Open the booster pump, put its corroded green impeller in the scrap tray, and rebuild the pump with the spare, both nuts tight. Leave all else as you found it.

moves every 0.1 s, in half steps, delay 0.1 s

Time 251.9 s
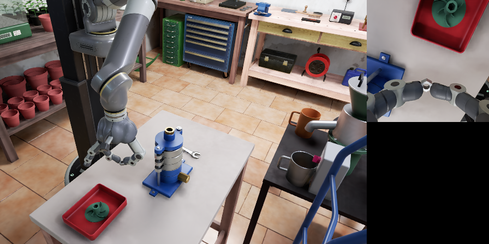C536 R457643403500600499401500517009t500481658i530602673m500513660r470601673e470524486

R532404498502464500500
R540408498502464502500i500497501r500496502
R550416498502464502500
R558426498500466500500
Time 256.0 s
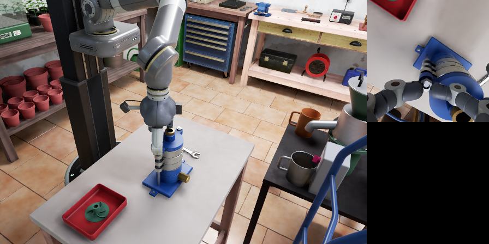C536 R486627403500600500497500600009t500481658i530595676m500513660r470600673e486535499

R496506500500416500500t500497500m500503500r500499500
R496504498500396500500t500495500m500504500r500501500
R498502498500392500500t500494500i500507497m500507500r500507497
R498500500500392500500i500518490m500507500r500512493
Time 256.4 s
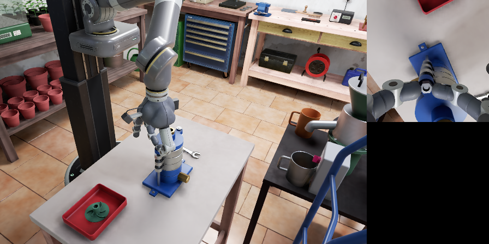C536 R485628403500600500439500579015t500478658i530595676m500516660r470600673e483529497

R500498500498392500500t500499500i500520489m500504500r500515491
R500498498498392500500t500502500i500519487m500501500r500514491
R500500498500392500500i500515489r500515489
R500500498502394500500t500505499i500508493m500496498r500509493
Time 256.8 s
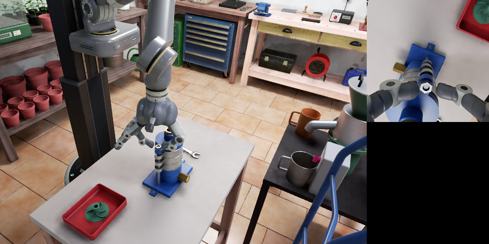C536 R485628402500600500400500507022t500476658i530617663m500521660r470616664e477522494

R500498498500402500500t500504500i500505495m500496500r500507495
R500498500500440500500t500505500i500502498m500495500
R500500502500490500500t500499500m500496501e504504500
R502502502500546500500m500495500
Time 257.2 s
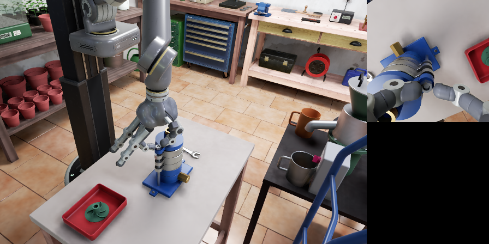C536 R485628402500600500412500452014t500480658i530624657m500517660r470625657e471518491

R500502502500588500500m500495500
R500502502500604500500t500502499i500499501m500496498r500500499
R502502502500606500500t500504498i500496504m500496497r500499501
R504502502500606500500t500505498i500494505m500496497r500498502
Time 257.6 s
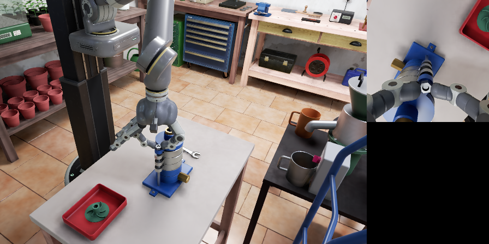C536 R485628402500600500401500515012t500479658i530624657m500514660r470622659e476522493

R502500500500606500500t500504499i500494505r500499501
R502502502500606500500i500497503m500496499
R502502502500606500500i500497503r500499501
R502502500500604500500i500497502
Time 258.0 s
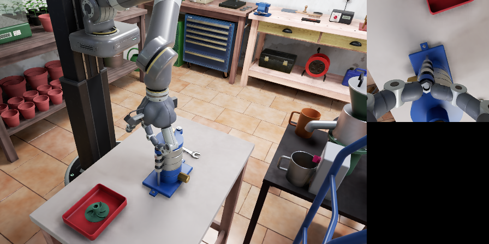C536 R486628403500600500443500582010t500481657i530619662m500514659r470621661e482528496

R502502500500598500500t500502500i500498501m500497499
R502502500500564500500t500501500i500501499m500499500
R500502500500516500500t500499500i500503498m500501500
R500504500500458500500t500497500m500502500
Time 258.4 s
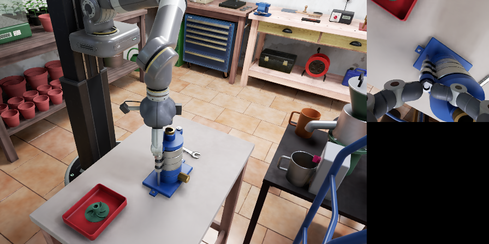C536 R486628403500600500498500600010t500481658i530617663m500514660r470620661e486534499

R498502500500412502500t500496500m500503500
R498500500500394500500t500497500
R498500498500392500500m500502500e476468488
R498500498500392500500t500501500
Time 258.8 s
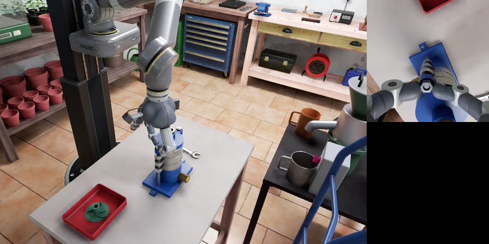C536 R486628403500600500438500579016t500478658i530619662m500516660r470620661e483529497

R500500500500392500500t500501500i500502498m500502500r500502498
R500498498500392500500i500504496r500503497
R500498500500392500500t500501500i500506495m500500501r500504496
R500500498500394500500t500503500i500503498m500496499r500504497
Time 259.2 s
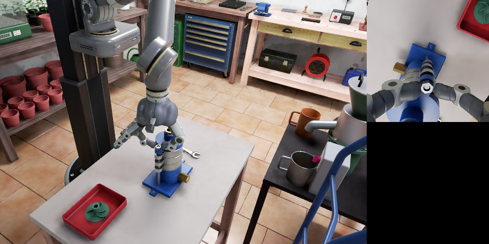C536 R486628402500600500400500507017t500478657i530621660m500518660r470620662e477522494

R500500498500402500500t500504500i500503498m500497500r500505495
R500500500500440500500t500505500m500495500
R500500502500490500500t500499500m500500501
R500500502500546500500t500502499i500499501m500496498r500499501
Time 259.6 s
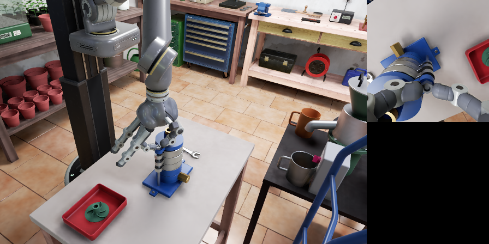C536 R486628402500600500412500452011t500481658i530624657m500515660r470624658e471518491

R498502502500588500500i500497503r500496503
R500502502500604500500t500503499i500496503m500495497r500495504
R500502502500608500500i500497503r500495504
R500502502500608500500i500498502r500497503e534536516
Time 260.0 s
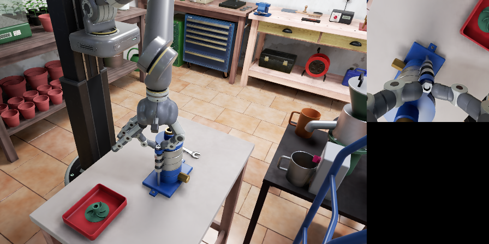C536 R486628402500600500401500514011t500481658i530621660m500515660r470620660e475521493

R500502502500606500500i500496503r500497503
R500502502500606500500i500498502r500497503
R500502502500606500500
R502502502500606500500
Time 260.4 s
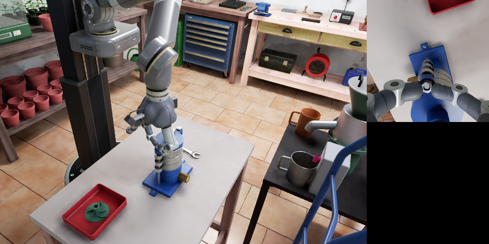C536 R486628403500600500443500582011t500481658i530616665m500515659r470617664e482528497

R502502500500600500500m500497499
R502502500500564500500t500501500i500499500m500499500r500501499
R500502500500516500500t500499500i500498501m500501500r500501499
R500502500500458500500t500497500i500499501m500502500
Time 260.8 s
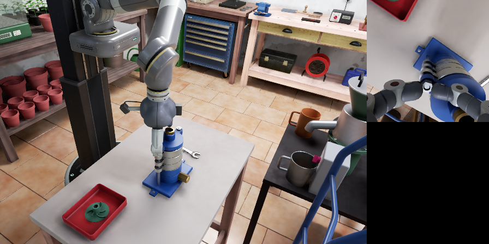C536 R486628403500600500498500600011t500481658i530616665m500515660r470616664e486535499

R498502500500412500500m500503500
R498500500500394500500
R498498500500392500500i500505496m500502500r500503498
R500498500500392500500i500505496r500503497
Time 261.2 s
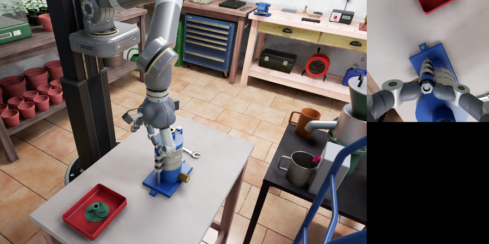C536 R486628403500600500438500579016t500478658i530615665m500518660r470617664e483529497

R500500500502392500500m500501500
R500500498500392500500i500505496r500502498e476476486
R500498498500392500500t500501500i500506494r500507494
R500500500500392500500t500503499i500504496m500497499r500508493
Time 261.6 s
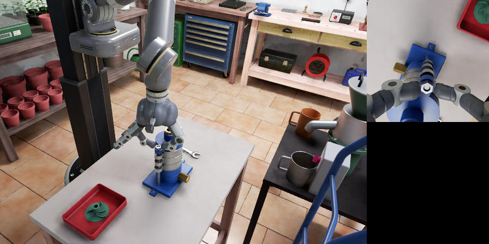C536 R486628402500600500400500507018t500478658i530620661m500519660r470616664e477523494

R500498498500402500500t500504500i500504496m500497500r500507494
R500500500500442500500t500505500m500496500
R500500500500490500500t500499501m500496501
R498502502500546500500t500499500m500499500
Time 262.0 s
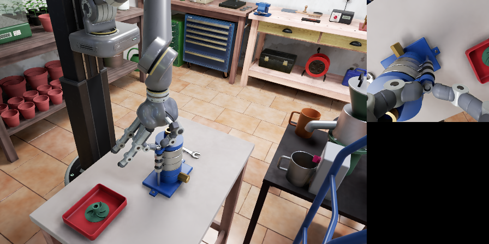C536 R486628402500600500412500453012t500481658i530620661m500516660r470623658e472518491

R498502502500588500500t500502499i500503497m500496498r500499500
R500502502500606500500t500503498i500501499r500497502
R502502502500608500500t500504498m500496498r500497503
R500504502500608500500i500501499r500495505
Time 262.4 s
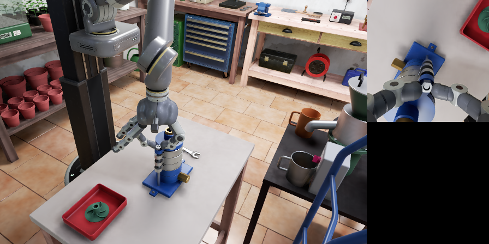C536 R486628402500600500401500514012t500480658i530619662m500515659r470622659e476522493

R500502502500608500500r500494505
R500502502500608500500t500504499i500501499m500495498r500497502
R502502500500608500500t500505498
R502502500500608500500i500501499m500494497r500503497
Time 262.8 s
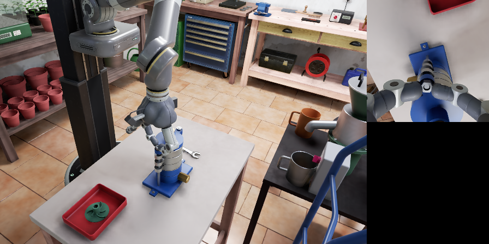C536 R486628403500600500442500582012t500480658i530616664m500515659r470614666e482528496

R500502500500600500500t500504499i500501499m500495498r500504497
R500502500500564500500t500501499i500501499m500498499r500502499
R500502500500526500500t500499500m500501500r500501499
Rt500497500m500502500
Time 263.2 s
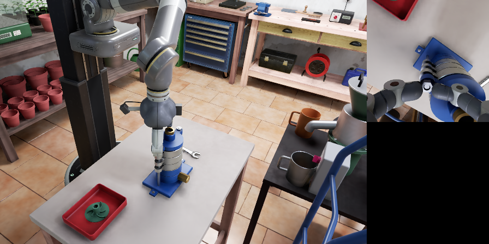C536 R486628403500600500498500600012t500481658i530613667m500515660r470614666e486534498

Rm500502500
Rm500502500r500498502
Rt500499500r500497502
R500500500500492500500i500507494m500502500r500505497
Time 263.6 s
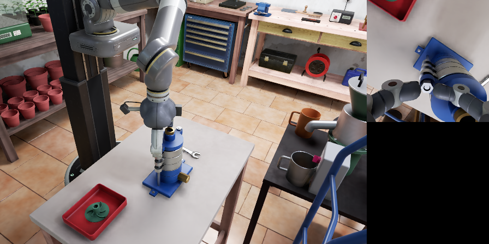C536 R486628403500600500499500600016t500478658i530613667m500517660r470613667e486535498

R500500500500454500500i500510492r500509493
R498500500500414500500r500511491e486476494
R498498500500396500500i500509493r500508493
R500500500500392500500t500501500i500505495
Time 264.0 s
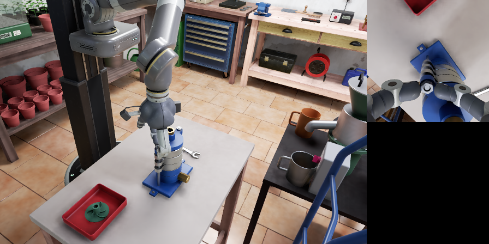C536 R486628403500600500456500590018t500478658i530620661m500519660r470621661e484532498

R500498500500392500500i500503497
R500498500500392500500i500504496r500502499
R498500500500392500500i500503497
R500500498500392500500i500504496
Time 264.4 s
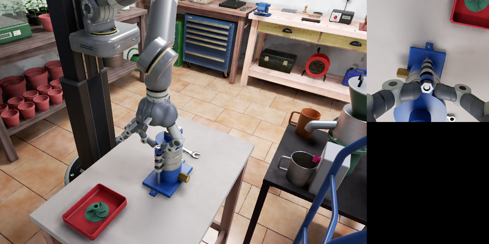C536 R486628402500600500404500528017t500479658i530621661m500519660r470625657e479524495

R500500498500394500500t500502499i500503497m500497499r500498502
R500498498500402500500t500503500i500505495m500497500r500499500
R500498500500440500500t500505500m500496500r500500499
R500500500500490500500t500499501m500496501r500501499
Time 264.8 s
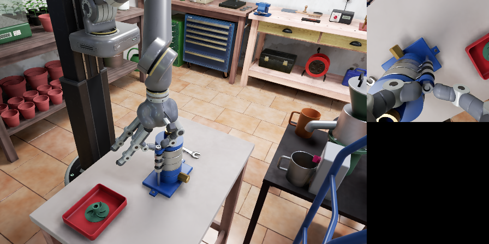C536 R486628402500600500411500455014t500480657i530619662m500517659r470623658e472519491

R498502502500546500500m500496500
R498502502500588500500t500502499i500504496m500496498r500499501
R500504502500606500500t500504498i500503498r500495504
R502502502500608500500t500505498i500502498m500497498r500494505
